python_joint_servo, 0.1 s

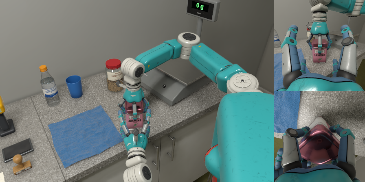R joints 79 72 -68 110 -83 88 39, 442 -292 77, 1 1 -100, -96 -28 -1, 67, tips 0 -41 123, 42 0 123, 0 40 123, -39 0 123. L joints 31 -3 -38 100 -117 28 -83, 411 -180 133, 27 -95 16, -72 -9 69, 126, tips 0 73 123, 73 0 123, 0 -73 123, -73 0 123. Torso joints 395. Camera 245 425 750, 20 -77 -60, -97 -23 -3
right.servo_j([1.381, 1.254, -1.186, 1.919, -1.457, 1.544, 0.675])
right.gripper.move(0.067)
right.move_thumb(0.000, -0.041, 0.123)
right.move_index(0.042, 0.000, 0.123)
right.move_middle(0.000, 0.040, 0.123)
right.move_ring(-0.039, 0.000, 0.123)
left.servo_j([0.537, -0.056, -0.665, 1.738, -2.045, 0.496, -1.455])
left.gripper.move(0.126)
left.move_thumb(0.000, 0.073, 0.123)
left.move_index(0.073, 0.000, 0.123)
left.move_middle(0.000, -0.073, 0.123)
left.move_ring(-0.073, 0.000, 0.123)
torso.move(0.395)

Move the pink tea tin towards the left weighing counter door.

right.servo_j([1.379, 1.255, -1.186, 1.918, -1.457, 1.542, 0.672])
right.gripper.move(0.053)
right.move_thumb(0.000, -0.034, 0.122)
right.move_index(0.031, 0.000, 0.121)
right.move_middle(0.000, 0.029, 0.121)
right.move_ring(-0.028, 0.000, 0.121)
left.servo_j([0.541, -0.058, -0.666, 1.731, -2.041, 0.493, -1.458])
